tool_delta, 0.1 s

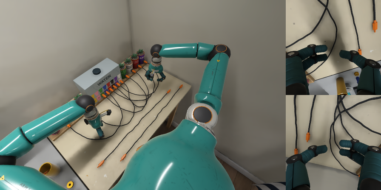R 71 686 626, 1 100 1, -95 1 30, 26, tips 0 -22 130, 12 21 130, -12 21 131. L -234 687 276, 1 100 -7, 43 -6 -90, 26, tips 0 22 129, 12 -21 131, -12 -21 130. Base. Camera 786, -1 81 59, 100 2 0

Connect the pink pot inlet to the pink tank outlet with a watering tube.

R500472501501501518501t500500500i500500500m500500500 L483533502495502482501t500500500i500500500m500499500 B500500500
